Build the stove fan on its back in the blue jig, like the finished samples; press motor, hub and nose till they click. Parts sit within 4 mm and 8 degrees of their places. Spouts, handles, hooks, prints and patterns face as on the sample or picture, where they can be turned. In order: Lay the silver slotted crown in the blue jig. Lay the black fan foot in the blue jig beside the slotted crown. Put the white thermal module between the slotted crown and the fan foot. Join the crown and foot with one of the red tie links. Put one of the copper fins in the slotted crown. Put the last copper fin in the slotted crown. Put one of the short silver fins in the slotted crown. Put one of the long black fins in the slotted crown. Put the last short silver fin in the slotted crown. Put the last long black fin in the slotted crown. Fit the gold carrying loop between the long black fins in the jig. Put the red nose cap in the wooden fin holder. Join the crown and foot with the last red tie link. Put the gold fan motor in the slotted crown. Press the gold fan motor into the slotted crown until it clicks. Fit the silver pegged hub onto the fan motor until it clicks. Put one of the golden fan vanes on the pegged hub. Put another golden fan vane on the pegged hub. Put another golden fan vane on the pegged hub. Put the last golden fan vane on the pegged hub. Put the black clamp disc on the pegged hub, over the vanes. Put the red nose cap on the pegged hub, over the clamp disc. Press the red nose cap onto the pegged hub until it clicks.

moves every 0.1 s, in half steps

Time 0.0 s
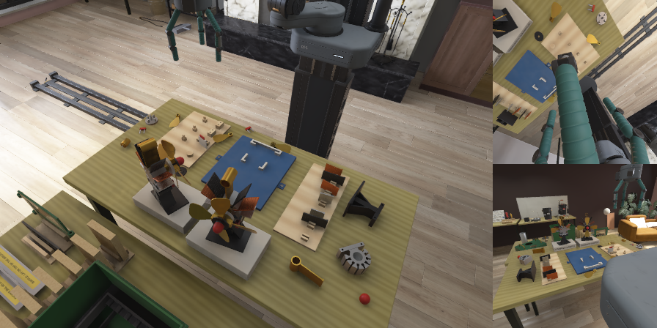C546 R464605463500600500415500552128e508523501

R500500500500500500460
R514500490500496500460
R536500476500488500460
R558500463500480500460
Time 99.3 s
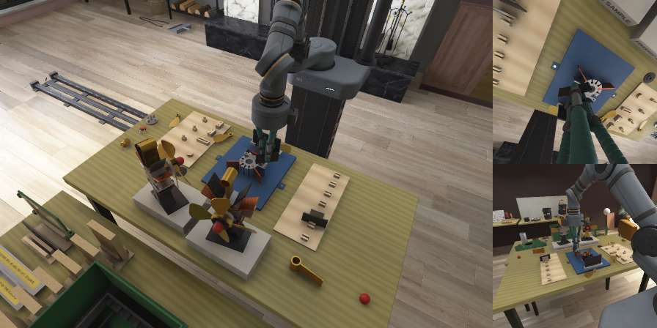C546 R513659410500600500427500432007e531565463

R388492507502462501500
R396504505502466501500
R412516504499470502500
R442530503499480502500
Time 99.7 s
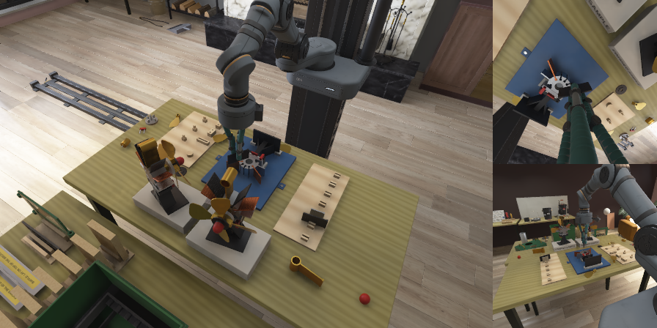C546 R492661412500600501445501416007e518571462

R472536502499490502500
R491526499
R500508497499498502500
hold
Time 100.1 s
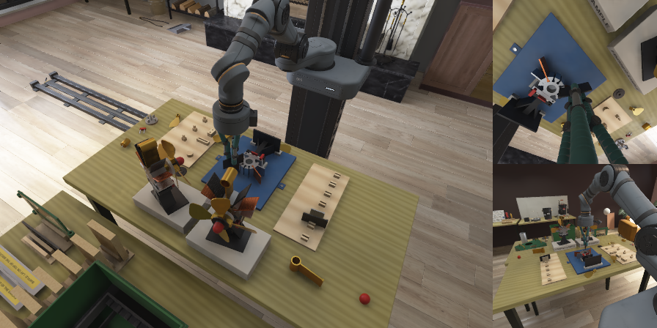C546 R489665412499600500448500415007e516573461

R502498501
hold
R500502500
R500506500503500500500
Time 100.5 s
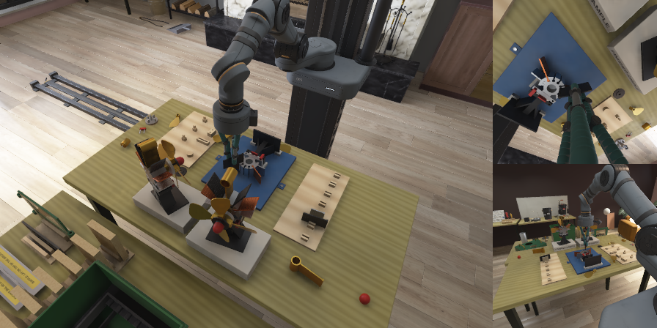C546 R489665412499600500448500415007e516573462

R502512501
R501512498
R500510500
hold
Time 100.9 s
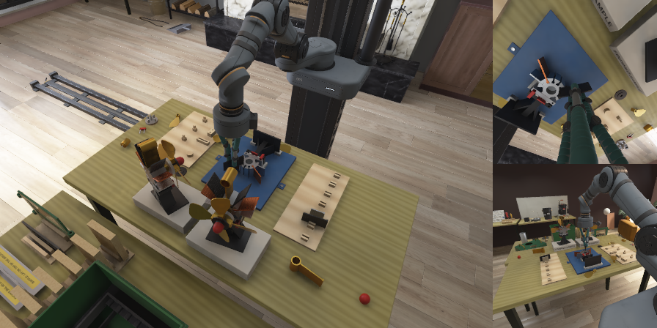C546 R490668412500600502448501415007e516574460

R500502500
hold
hold
R500514500
R500528500
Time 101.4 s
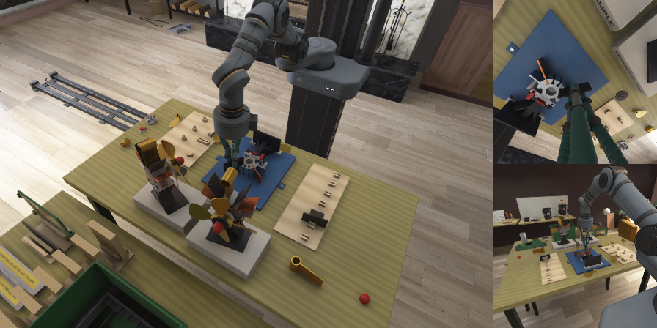C546 R490670412499600501448501415007e515575460

R500532500
R500530500
R500524500
R500518500
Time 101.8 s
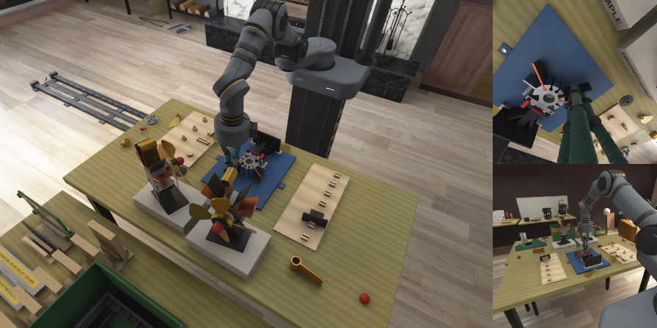C546 R490676412499600501448501415007e515577459

R500510500
hold
hold
R500500500500500500510
R500500500500500500509
